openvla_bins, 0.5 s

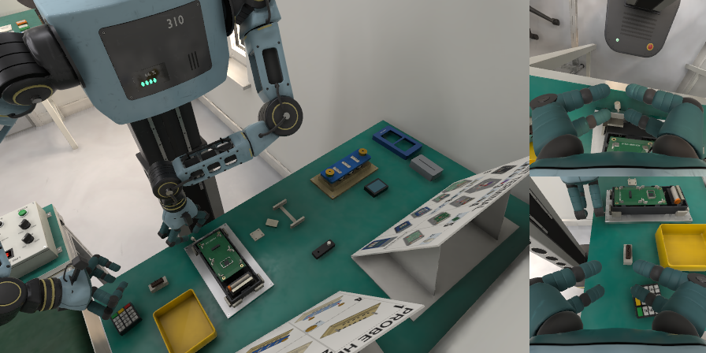R -325 242 726, 66 8 75, 58 57 -58, 34, tips 19 -25 110, 19 25 110, -19 25 109, -19 -25 109. L -212 159 871, 6 68 73, 69 -56 47, 16, tips 19 16 109, 19 -16 109, -19 -16 109, -19 16 109. Base. Camera 741, -6 -68 -73

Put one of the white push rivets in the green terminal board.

128 128 128 128 128 128 78 128 128 128 128 128 128 128 128 128 128 128 128 128 134 135 128 128 128 37 128 128 128 128 128 128 128 128 128 128 128 128 128 128 128
